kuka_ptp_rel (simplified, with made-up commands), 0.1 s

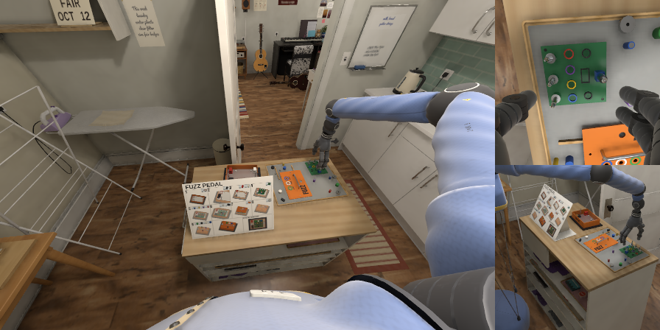R joints 92 48 -122 69 -63 12 -60, 845 -572 100, -4 0 -100, -99 10 4, 109, tips 0 -67 177, 15 65 178, -15 65 178. Torso joints 872. Base. Camera 138 -20 868, 68 -8 -73, -13 -99 0

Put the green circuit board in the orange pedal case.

PTP_REL {A1 0.10, A2 0.05, A3 0.18, A4 -0.10, A5 -0.29, A6 0.02, A7 -0.20}
GRIP(109.8)
SET_torso({t1 -3.5})
